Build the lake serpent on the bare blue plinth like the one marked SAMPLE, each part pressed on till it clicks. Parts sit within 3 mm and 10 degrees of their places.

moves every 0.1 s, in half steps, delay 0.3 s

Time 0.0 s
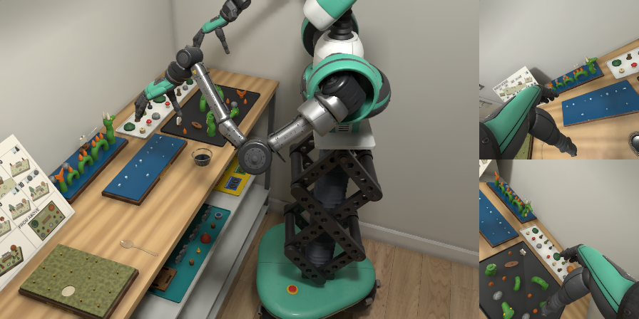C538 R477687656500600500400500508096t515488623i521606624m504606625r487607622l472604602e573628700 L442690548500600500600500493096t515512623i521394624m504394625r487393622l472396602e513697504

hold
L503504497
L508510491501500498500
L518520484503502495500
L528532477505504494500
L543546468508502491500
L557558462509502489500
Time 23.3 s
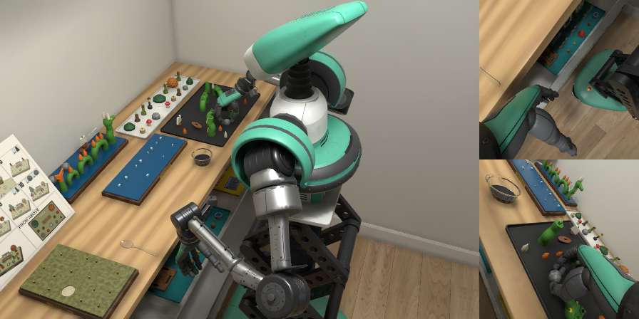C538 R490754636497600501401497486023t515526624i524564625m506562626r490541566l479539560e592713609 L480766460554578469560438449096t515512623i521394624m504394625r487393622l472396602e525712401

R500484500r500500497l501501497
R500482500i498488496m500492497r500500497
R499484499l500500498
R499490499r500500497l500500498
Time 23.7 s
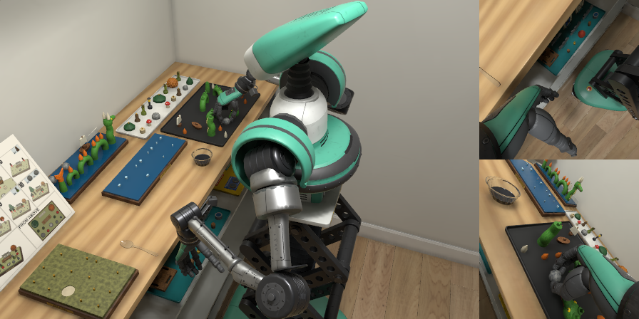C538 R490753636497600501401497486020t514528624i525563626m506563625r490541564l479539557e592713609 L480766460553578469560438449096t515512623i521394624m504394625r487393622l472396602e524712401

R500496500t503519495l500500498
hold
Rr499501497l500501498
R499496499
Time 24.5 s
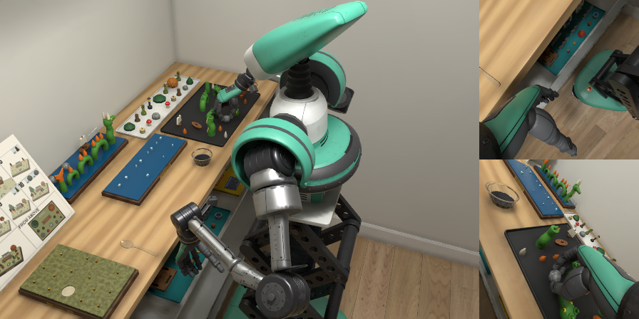C538 R490749636497600501401497486020t514528625i525563626m507562625r490541557l478541552e592713610 L480766460553578469560438449096t515512623i521394624m504394625r487393622l472396602e524712401

R452424455
R440430444499498501500
R427448434
R419472428e431482536
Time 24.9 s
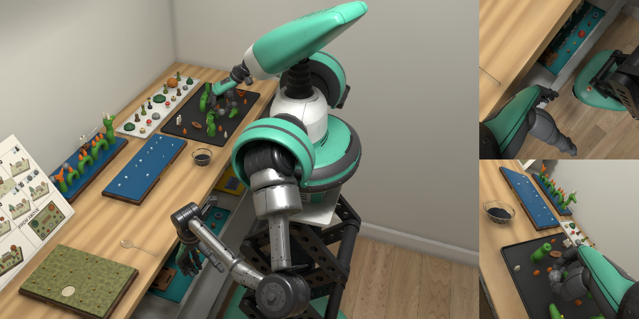C538 R484737631497600501401497486020t515528625i525563626m507562625r490543556l478542551e589710614 L480766460553578469560439449096t515512623i521394624m504394625r487393622l472396602e525712401

R418498427500500503500e424506517
R416518426499500504500e419532496
R418536424499498504500e419550479
R419546426499498504500
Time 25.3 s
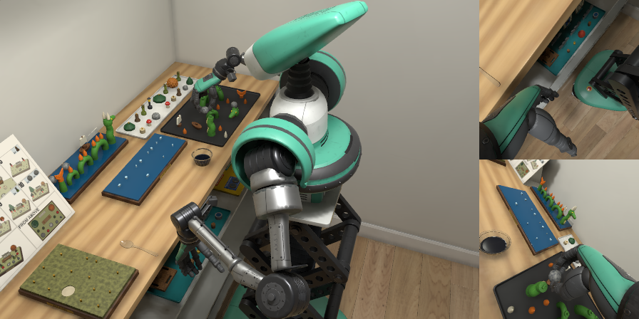C538 R468728616497600501401497486020t515528625i525563626m507562625r490543556l478542551e576704623 L480766460553578468560438449096t515512623i521394624m504394625r487393622l472396602e524712401

R426550433499498504500
R435544441
R453534456
R470522470500500503500
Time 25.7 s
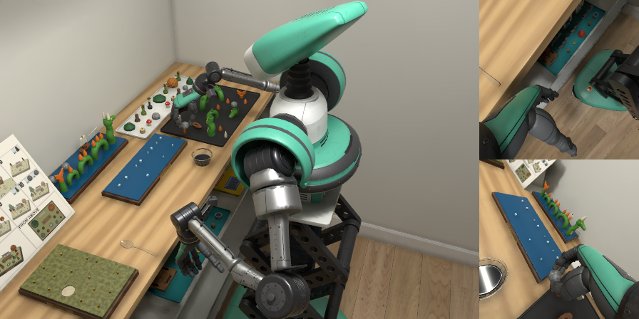C538 R451736600496600500401496485020t515528625i525563626m507562625r490543556l478542551e558712620 L480766460553578468560439449096t515512623i521394624m504394625r487393622l472396602e524712401

R487512485
Rt504520494i497488496m499493497
hold
hold
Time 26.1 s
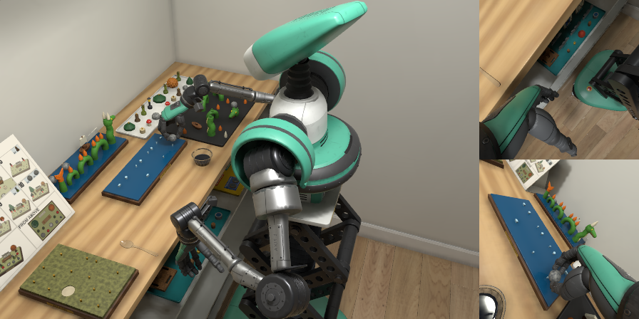C538 R441742592494600500401495484020t515528625i525563626m507562625r490543556l478542551e548718614 L480766460553578468560438449096t515512623i521394624m504394625r487393622l472396602e524712401

R499510501499500501500
R497518500
R499524499499500501500
R500524500
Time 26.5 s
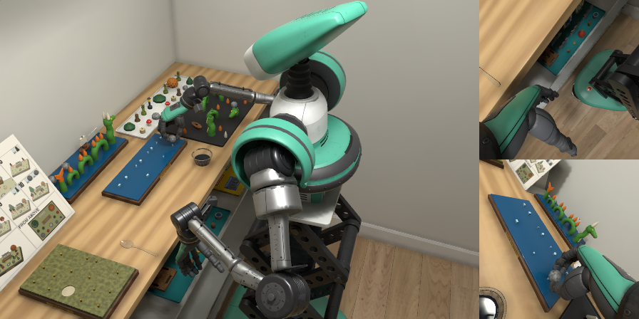C538 R441742592494600500401494484020t516528625i524563626m506562625r490543556l478542551e548719614 L480766460553578469560438449096t515512623i521394624m504394625r487393622l472396602e524712401

R500522500
R500518500
R500520500
R499514501
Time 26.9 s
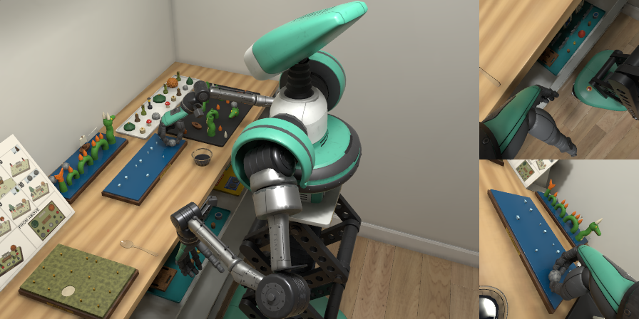C538 R441747592493600499401493484020t516528625i524563626m506562625r490543556l478542551e549720613 L480766460553578469560439449096t515512623i521394624m504394625r487393622l472396602e524712401

R499516501
hold
hold
Rt501520494
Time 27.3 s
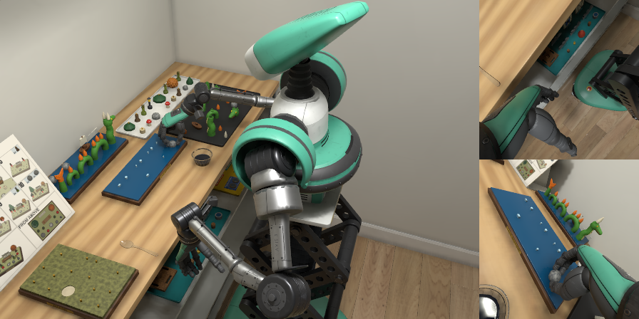C538 R441748592493600500401493484020t516528625i524563626m506561625r490543556l478542551e549720612 L480766460553579469560439449096t515512623i521394624m504394625r487393622l472396602e525712401

R500508500
R500500500
R499498501
R499496501500498503500
hold
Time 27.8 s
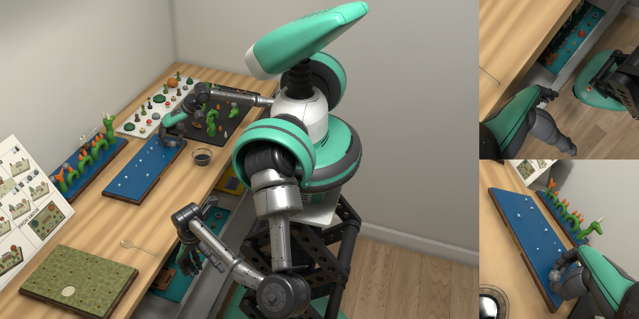C538 R441749592493600499401493484020t516528625i524563626m506562625r490543556l478542551e549720612 L480766460553578469560439449096t515512623i521394624m504394625r487393622l472396602e525712401

hold
R499498501t500515496i499491497m500496498
R499500501t500505499i500497499m500499499
Rt500499500i500501500m500501500
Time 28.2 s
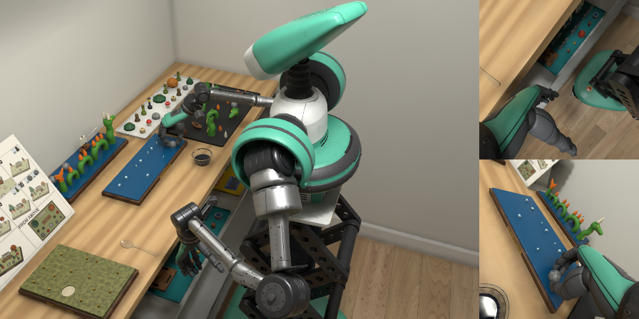C538 R441748592493600499402493483020t516528625i524563626m506561625r490543556l478542551e549720613 L480766460553578469560439449096t515512623i521394624m504394625r487393622l472396602e524712401

Rt500499500i499501500m500501500
Rt500498500i499502500m500502500
R500502500t500498500i500502500m500503500
Rt499495500i500507500m500506501r500499501l500499501
Rt499494499m500507500r500499502
Rt498494499i500504499m500505500r500498506l501498505
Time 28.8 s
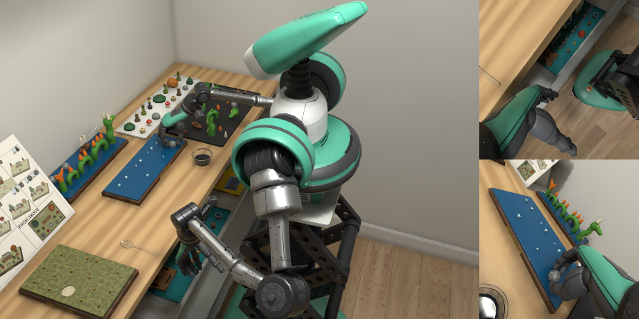C538 R441748592493600499402493484024t517525625i524565626m506563625r490543556l478542551e549720612 L480766460553578469560439449096t515512623i521394624m504394625r487393622l472396602e524712401

R500498500i500500499r500499504l501499504
R500488500t498498500r500499507
R501472501t499501500l501499503
R506456508t500503500r500499503
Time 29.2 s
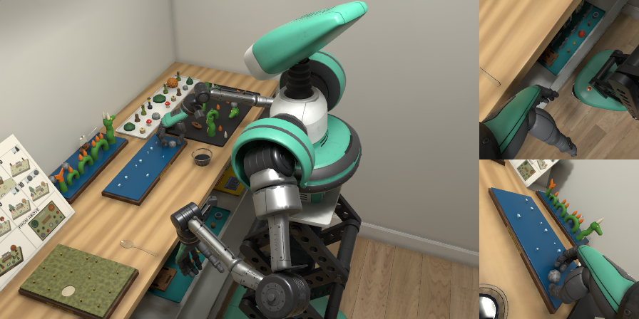C538 R441748592493600499402493484034t516522624i524572626m506569625r490542557l478541552e550720612 L480766460553578469560439449096t515512623i521394624m504394625r487393622l472396602e524712401

R517446523r500500501l500499502
R531444542r500500501l500500502
R546446562499502499500t500499500i500502500m500503500
R558454580500502497500
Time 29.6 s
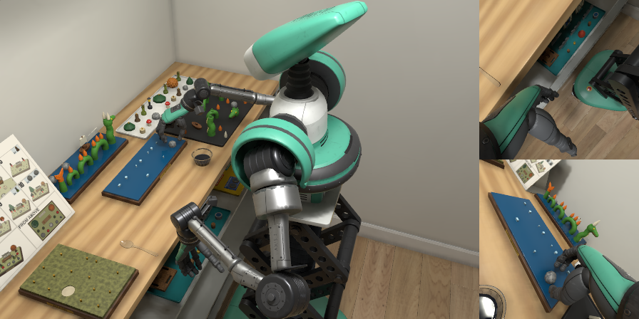C538 R442743593492600499402492484036t514520624i524571625m506571625r490540565l479539557e549719614 L480766460554578469560438449096t515512623i521394624m504394625r487393622l472396602e524712401

R567462589
R568472593e572458524
R570484594500500497500e571464514
R570502597500502497500e568472505
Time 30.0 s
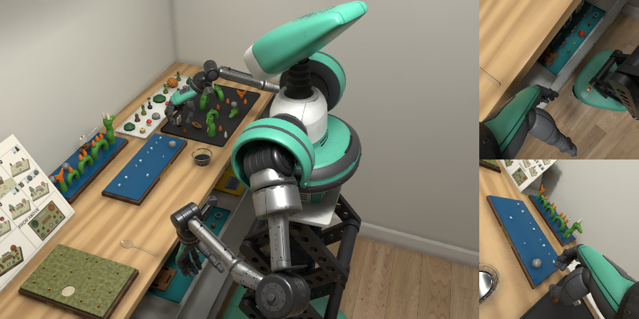C538 R451732606493600500401493485037t515521624i524573625m506573625r490540566l479539559e558711621 L480766460554578469560438449096t515512623i521394624m504394625r487393622l472396602e524712401

R570518597500502497500e559486494
R570530597
R568534596
R568540596501502496500
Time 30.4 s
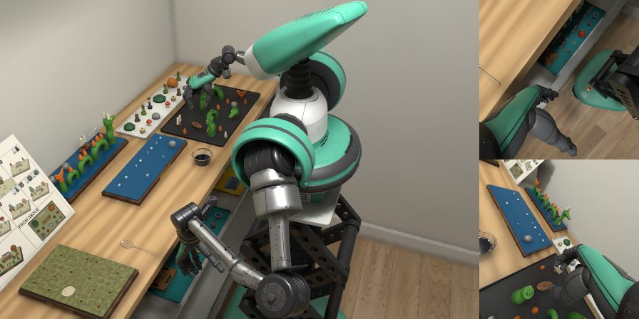C538 R466728626493600499401493485038t515520624i524573625m506574625r490540566l479539559e574703624 L480766460554578469560439449096t515512623i521394624m504394625r487393622l472396602e525713401

R570542594
R570546594
R564546586500502497500
R553544572
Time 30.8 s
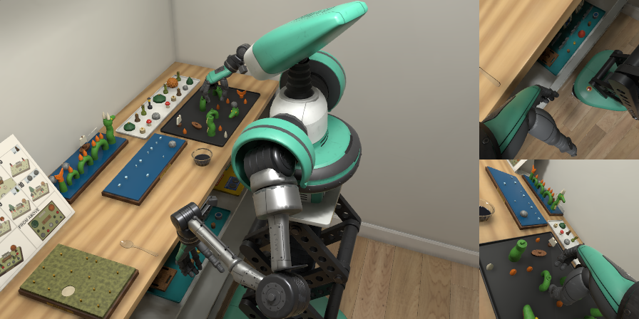C538 R481735647494600499401494486038t515520624i524573625m506574625r490540566l479539559e582705621 L480766460554578469560439449096t515512623i521394624m504394625r487393622l472396602e525712401

R540536553
R523526531
R509516514
hold
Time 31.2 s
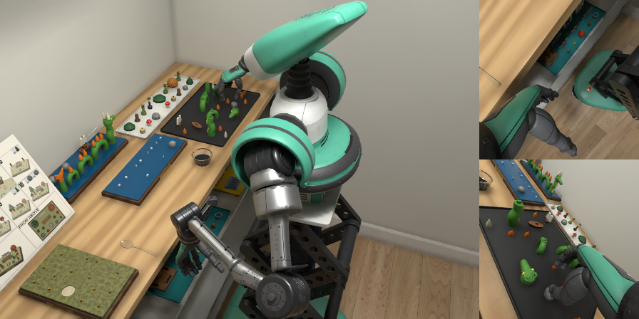C538 R495744665495600499401495487038t515520624i524573625m506574625r490540566l479539559e584706619 L480766460553578469560439449096t515512623i521394624m504394625r487393622l472396602e525712401

R501502501
hold
hold
R499504499501500499500
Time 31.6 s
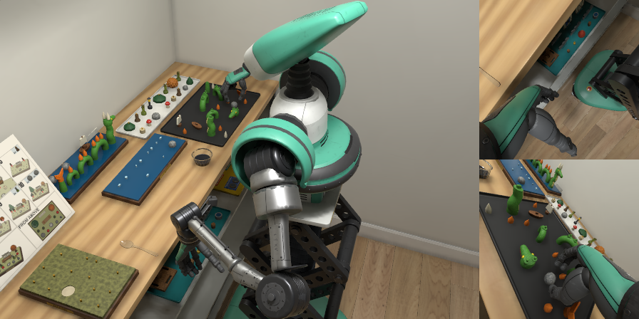C538 R498748669496600499401496487038t515520624i524573625m506574625r490540566l479539559e584707619 L480766460553578469560438449096t515512623i521394624m504394625r487393622l472396602e525712401

R500512497
R501520499500500497500
R500524500501500496500
R499518501
R500512500
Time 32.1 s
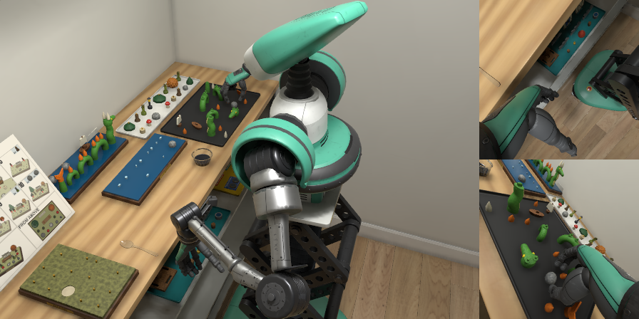C538 R498750669497600500401497487038t515520624i524573625m506574625r490540566l479539559e584707619 L480766460553578469560438449096t515512623i521394624m504394625r487393622l472396602e524712401

hold
hold
Rt500502500i500498500m500498500
R500500500t500504500i500495500m500496500
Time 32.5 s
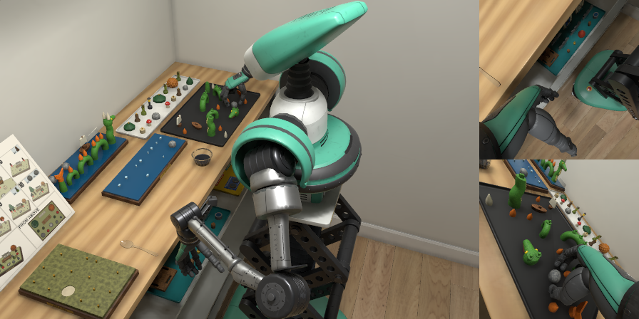C538 R498754669498600501401499487038t515520624i524573625m506574625r490540566l479539559e583707618 L480766460553578469560438449096t515512623i521394624m504394625r487393622l472396602e524712401

hold
Rt500503500i500495500m500496500
Rt500503500i500495500m500496500
Ri500495500m501496500
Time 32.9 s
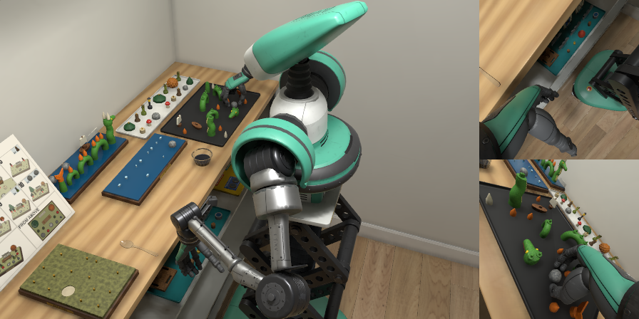C538 R498754669498600501401499487033t515523624i524570625m506571625r490540566l479539559e583708618 L480766460553578469560438449096t515512623i521394624m504394625r487393622l472396602e524712401

Rt500503500i500495500m501496500
Rt500499500i499500500m500496500
Rm500496501
Rm500496500
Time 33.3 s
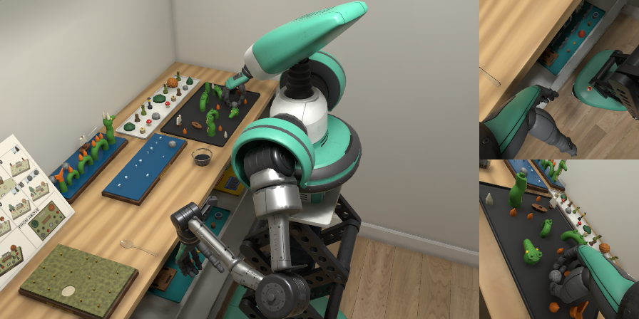C538 R498754669498600501401499487025t515525624i524564625m506566625r490540566l479539559e583708618 L480766460553578469560439449096t515512623i521394624m504394625r487393622l472396602e524712401

Rt501502500i500498500m500500499
R500496500t501509499i500495499m500498498r500500498l500501499
R500492500r500500497l501500497
R500488500r500500497l501500497
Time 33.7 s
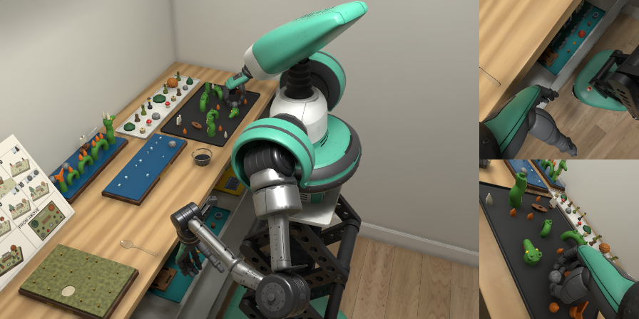C538 R498754669498600501401499487025t515524624i523565625m507562626r490540566l479539559e583708618 L480766460553578469560438449096t515512623i521394624m504394625r487393622l472396602e524712401

R500484500t500509498i499495499m499496499r500500497l501501497
R500482500t501511497i499494498r500500497l501500498
R500484500r500500497l500500498
Rt501512497i499492498m500494498r500500497l500500498
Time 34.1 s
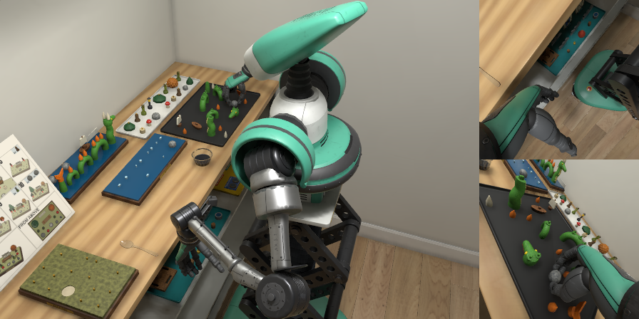C538 R498753669498600501401499487022t515526624i524563625m507563625r490540564l479539557e583707619 L480766460553578469560438449096t515512623i521394624m504394625r487393622l472396602e524712401

R500496500t501511498l500500498
Rr500501497l500501498
hold
R500498497
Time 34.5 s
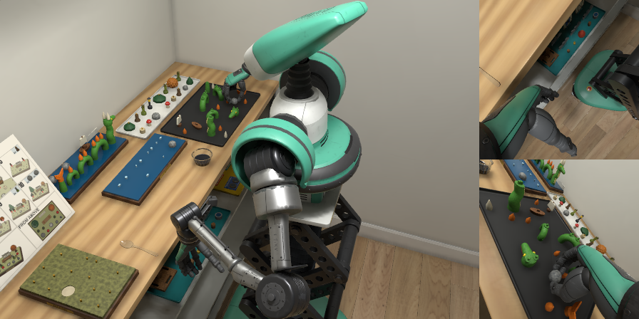C538 R498750669498600501401499487021t515527624i524563625m506562625r490540560l479540554e584706619 L480766460553578469560438449096t515512623i521394624m504394625r487393622l472396602e524712401

R496492493t501513497i499494498r499501499l500501499
R491484486
R479470468
R466458446499500501500m500496499r500501499
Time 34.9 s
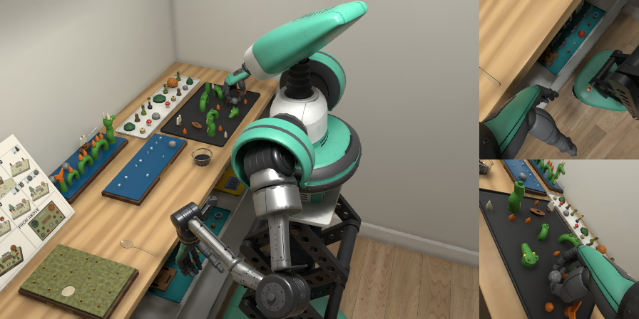C538 R498749669498600501401499487021t515526624i524562625m506561625r490541557l479541552e584706619 L480766460553578469560438449096t515512623i521394624m504394625r487393622l472396602e524712401

R451450427e504490504
R443448413
R439450406499498501500i499493498m500494498r500501499
R436454403m500495498
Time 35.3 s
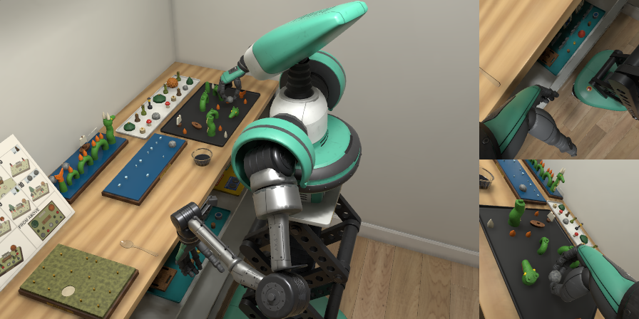C538 R492742660498600500401498487021t515526624i524563625m506562625r490542556l478541551e584706619 L480766460553578468560438449096t515512623i521394624m504394625r487393622l472396602e524712401

R436458403
R434466401t502515496i498492498m500494498
R433476400499498504500t502517495i498491497m500493497
R433488400
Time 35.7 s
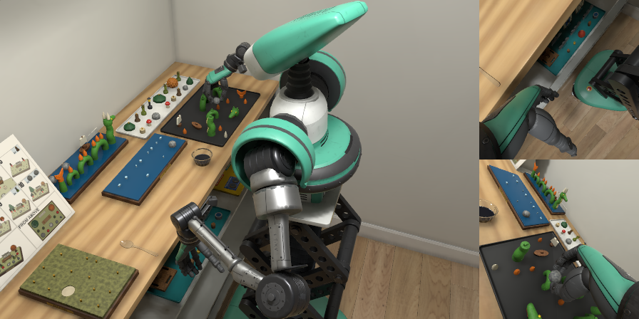C538 R478732640498600500401498486021t515526624i524563625m506562625r490543556l478541551e582703622 L480766460553578468560438449096t515512623i521394624m504394625r487393622l472396602e524712401

R433506400497500503500e435530498
R433520400497500503500e426550483
R433528400e423556472
R433532400
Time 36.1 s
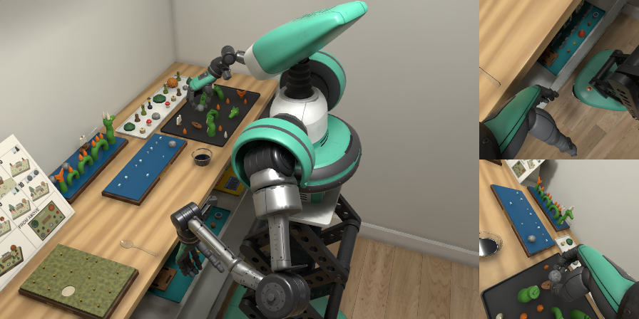C538 R464728618497600500401497486021t515527624i524563625m507562625r490543556l478541551e573700626 L480766460553578468560439449096t515512623i521394624m504394625r487393622l472396602e524712401

R433534400499498504500
R434534401
R439532408
R447528420
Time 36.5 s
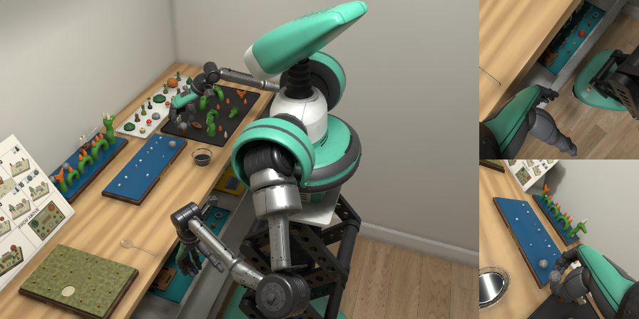C538 R449734596496600499401496485021t515527624i524563625m507562625r490543556l478541551e556711621 L480766460553578468560438449096t515512623i521394624m504394625r487393622l472396602e524712401

R461522442499500501500
R476514465
R489506483t502514497i499492498m499494498l500501500
Rt501512497i499493498m499495498
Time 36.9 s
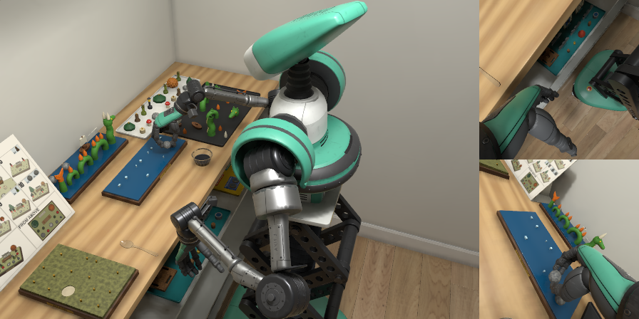C538 R437740577495600499401495484021t515527624i524563625m507562625r490543556l478541551e540719611 L480766460553578468560438449096t515512623i521394624m504394625r487393622l472396602e524712401

hold
hold
R501508501500498503500
R501516501499498504500
R501520501
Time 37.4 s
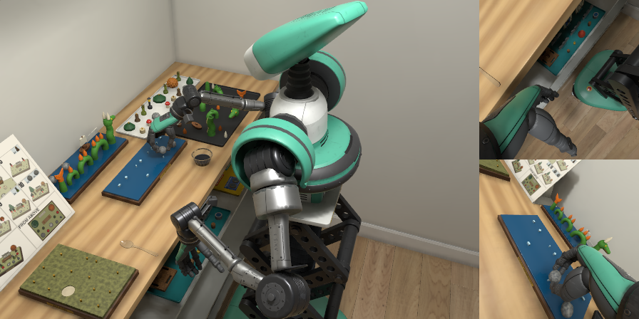C538 R435742574494600498401494485021t515526624i524563626m506562625r490543556l478542551e537721608 L480766460553578469560439449096t515512623i521394624m504394625r487393622l472396602e524712401

R500524500
R500522500
R500516500
R500514500
